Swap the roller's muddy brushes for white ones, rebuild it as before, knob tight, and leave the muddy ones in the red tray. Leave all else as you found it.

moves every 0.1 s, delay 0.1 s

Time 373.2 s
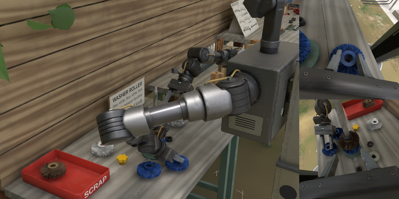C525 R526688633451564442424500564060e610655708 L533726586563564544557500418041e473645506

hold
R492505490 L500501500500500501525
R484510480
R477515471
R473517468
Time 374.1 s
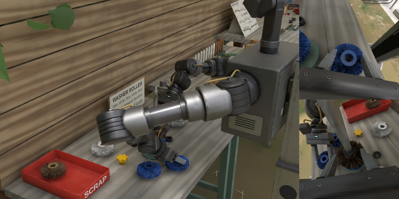C525 R510699614451564441423500564060e591665694 L533726586563564544557500418066e473645506

R491508489
R496504495
R499501498
hold
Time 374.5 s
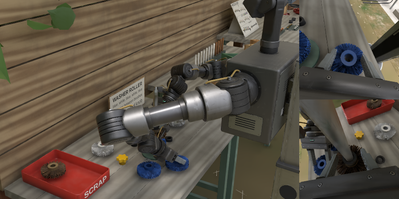C525 R507702611451564441424500564060e588666691 L533726586563564544557500418066e473645506

hold
R500500500500500500460
R500500500500500500460
R500500500500500500460
R500500500500500500460
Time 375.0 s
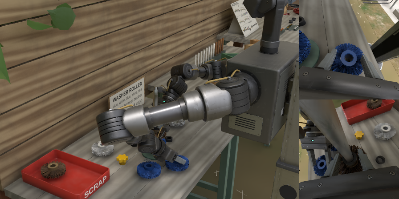C525 R507702611451564441424500564035e588666691 L533726586563564544557500418066e473645506

R500500500500500500465
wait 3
R501483500 L495484497
R501466500 L490469494500499500500
R500452500 L482457493500496500500
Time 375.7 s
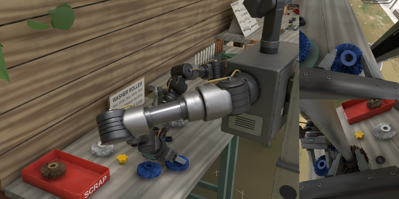C525 R507698611451564441424500565035e587662692 L532723585563564544557500418066e473641503

R500449500 L476456494500493500500
R500447500 L468460499500488500500
R500447500 L463466505500484499500e505479475
R500447500 L462472507500482499500
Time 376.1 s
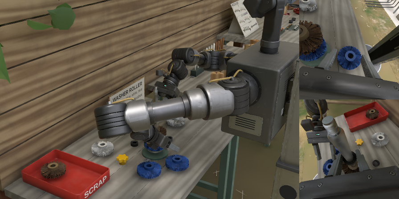C525 R507677611451564442424500565034e582648694 L521706584557565551567500426066e474631491

R500447500 L461475508500481500500
R500447500 L462476507500481500500
R502447500 L463477507500482500500
R512453503500499500500 L470481506500485500500
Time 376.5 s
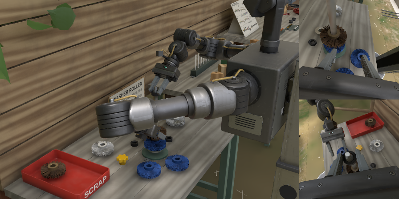C525 R507656611451564442424500565034e578632694 L506696587542564564584500445066e477627483

R524462508500497500500 L477486504500489500500
R537483513499494500500 L488492503500494500500
R546506516500493500500 L496497502
R543529515500492500500 L500500501
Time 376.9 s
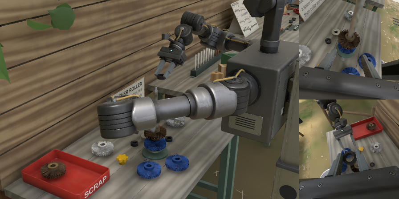C525 R518644614454564439420500561034e586627701 L498691589533564569590499457066e477625481

R535542511500493500500
R522552506499494499500
R513557503500495499500
R507558502500496500500
